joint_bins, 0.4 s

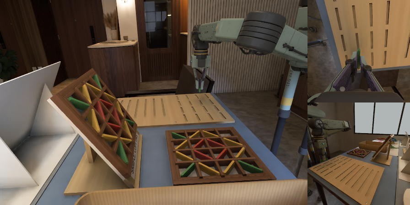R joints -15 107 83 119 73 87 11, 513 -303 76, 0 -1 -100, 91 -42 0, 6. Torso joints 589. Base. Camera 1001 452 354, -29 -88 -38, -94 33 -5

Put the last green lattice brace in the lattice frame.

75 119 115 150 129 136 185 0 128 128 128 128
